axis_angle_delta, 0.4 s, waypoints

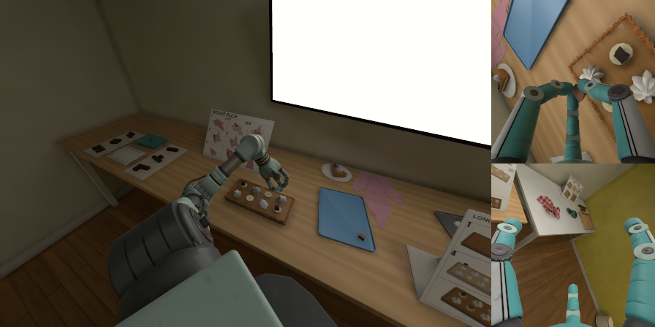R 258 -468 581, 84 -45 -29, -32 -86 40, 142, tips 0 -82 147, 71 41 147, -71 41 147. L 487 409 106, 41 -40 -82, -90 -33 -29, 11, tips 0 16 146, 7 -4 143, -14 -9 147. Base. Head 56 37. Camera 72 74 621, 44 66 -61, 83 -56 0

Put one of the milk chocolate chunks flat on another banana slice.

right position: 0.0 0.0 0.0; rotation: 0.73 0.65 -0.21 0.1
left position: -3.2 4.0 -3.3; rotation: 0.01 0.03 -1.00 4.8; gripper: 0.0; thumb: 0.0 -0.4 -0.2; index: 0.3 -0.2 0.2; middle: 0.3 0.6 -0.2
base: 0.0 0.0 0.0
